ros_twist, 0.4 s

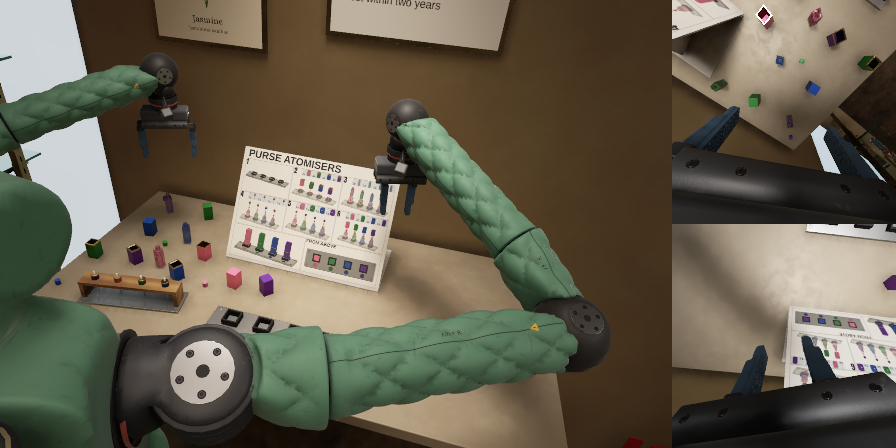R 543 -634 1088, -4 0 -100, 10 100 0, 45. L 852 -102 1094, 0 0 -100, 0 100 0, 110. Base. Camera -342 -317 1638, 82 -17 -54, -16 -99 6

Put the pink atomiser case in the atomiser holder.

right_twist: {linear: {x: 0.072, y: 0.206, z: -0.064}, angular: {x: 0.02, y: 0.09, z: -0.21}}
right_gripper: {position: 0.045}
left_twist: {linear: {x: -0.002, y: -0.002, z: 0.001}, angular: {x: 0.01, y: 0.00, z: 0.00}}
left_gripper: {position: 0.110}
cmd_vel: {linear: {x: 0.000, y: 0.001}, angular: {z: 0.003}}
